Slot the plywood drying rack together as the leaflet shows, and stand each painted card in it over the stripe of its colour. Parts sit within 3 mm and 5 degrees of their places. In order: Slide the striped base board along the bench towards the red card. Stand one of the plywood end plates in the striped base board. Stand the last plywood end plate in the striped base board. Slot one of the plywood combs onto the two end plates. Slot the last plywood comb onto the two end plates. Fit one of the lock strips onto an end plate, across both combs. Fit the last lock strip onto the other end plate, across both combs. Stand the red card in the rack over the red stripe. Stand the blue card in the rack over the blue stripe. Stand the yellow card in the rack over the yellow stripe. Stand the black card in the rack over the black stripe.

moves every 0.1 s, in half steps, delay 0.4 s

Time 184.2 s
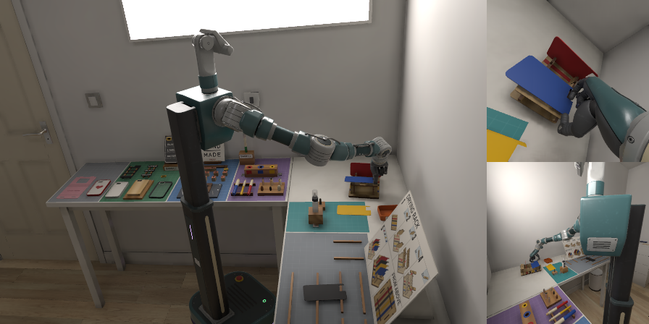C527 R620763675496598482523519596020t517522608i517569608m506545563r489543556l478542551e551686622

Rt500498500
Rt500497500i500503500
Rt500496500i499506500m500499503r500499502l500499501
Rt499494501i499508500m500499506r501497503l501497503
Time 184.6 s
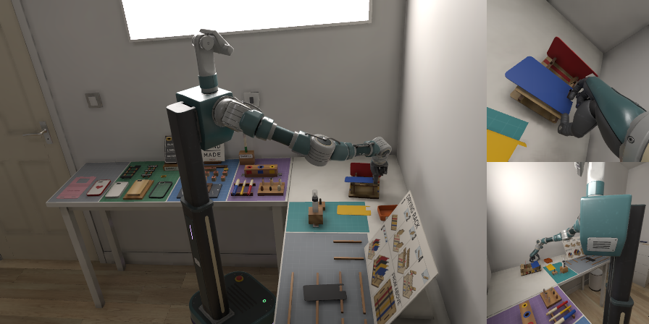C527 R620763675496598482523518596020t517522608i517569608m506545563r489543556l478542551e551686622

Rt499496500i499506499r500498506l500499504
Rt499498499m500500506r500499504l501499503
Rm500500505l501500506
Rm500500505r500500502
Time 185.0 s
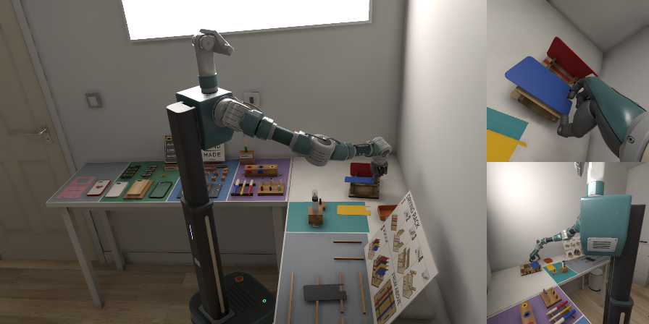C527 R620763675496598482523518596025t517519608i517572608m506545564r489543556l478542551e551686622

Rr500500502
Rr500500502
R497490500r500500502
R497482500r500500502
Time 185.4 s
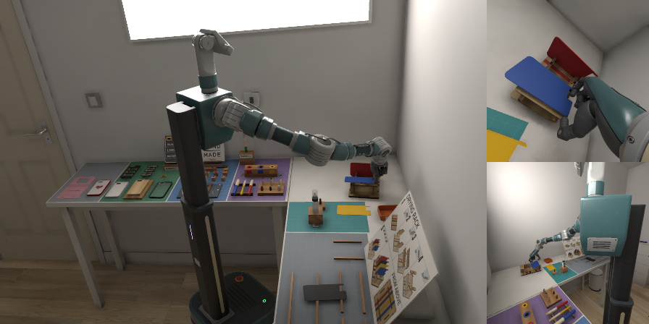C527 R620763675496598482523518596031t516515607i516578608m506544571r490540561l479539556e551686622

R496478499r500500502
R494480500
R496486502
hold
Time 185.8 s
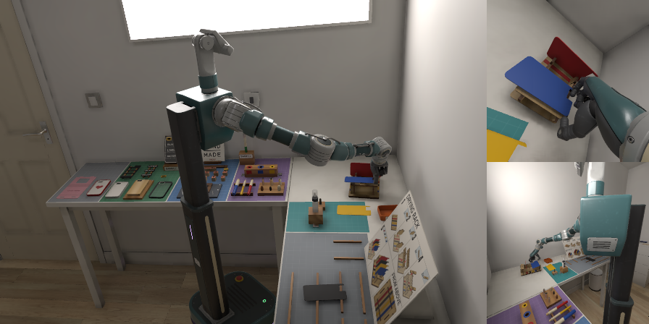C527 R620763675496598482523518596031t516515607i516578608m506544574r490540564l479539559e551686622

R497498500
hold
R492496500499498499500t500503499i500497500
R469486509487490499500t501508499i500495500
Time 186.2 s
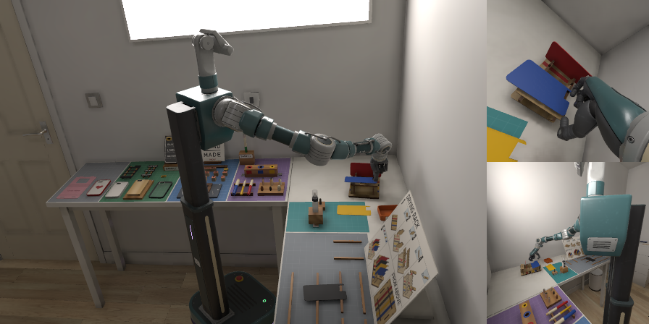C527 R620759675496598482523518596031t516515607i516578608m506544574r490540566l479540559e551685621

R441474519473480497500t501505499
R419468528462470494500t501504500i501495500
R408472531454464493500i501495500
R409480533450462495500t500502500
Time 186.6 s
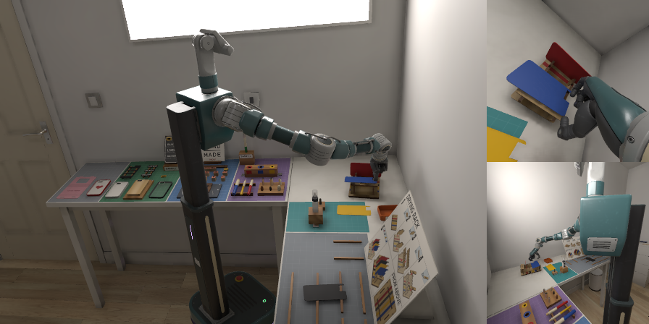C527 R619759675497598481522519596029t516517607i516577608m506544574r490540566l479540559e551685620

R420488535450462495500
R436496533450462495500t501503500i500499500
R444502533450462495500t500502499i500497499m500500499e515502577
R453508533450462495500t500500501i500499500m500499500e511504585
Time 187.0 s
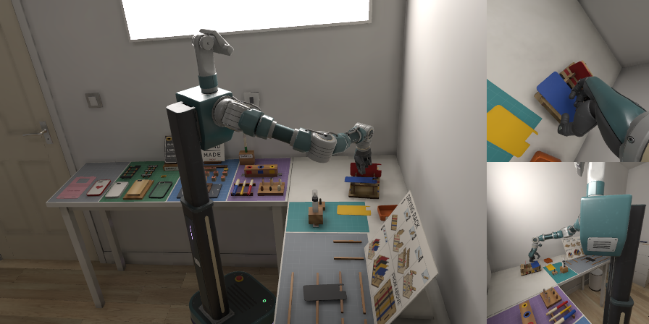C527 R604753680508589455503545589020t517522606i517570608m506544574r490540566l479540559e552681618

R460514534450462495500t500501500i500498500m500499500e506508590
R471526533450462495500i500501501m500500501
R483538536452462493500t500501500
R496552537452462493500
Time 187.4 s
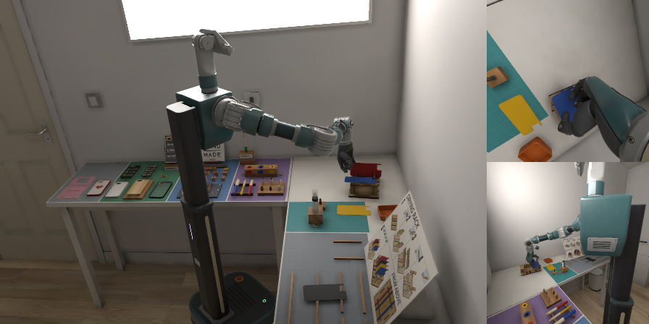C527 R592752686527568432483573566016t517525606i517568607m506544574r490540566l479540559e555680629

R503558535454464493500
R504548525464472494500
R503530517477480498500
R500514506490490499500
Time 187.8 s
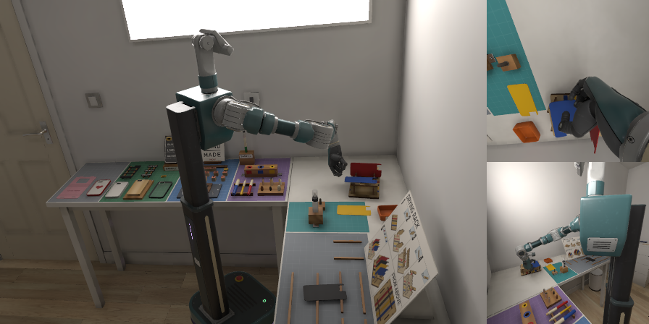C527 R589757692549541423474591531015t517526606i517568608m506543575r490540566l479540559e555684649

R499504501
R497500500
R496500502500500500500
hold
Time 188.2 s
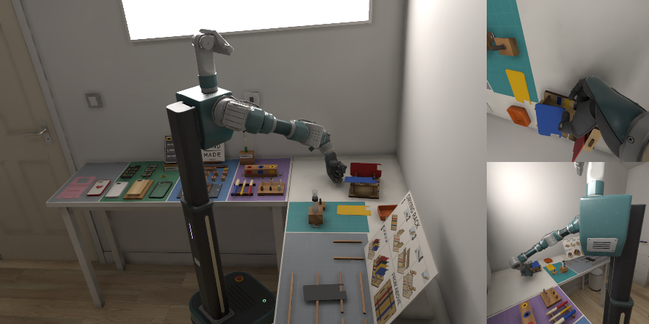C527 R591765698564521426473596504015t517526606i517568608m506543575r490540566l479540559e548690667

R497498500
hold
hold
hold
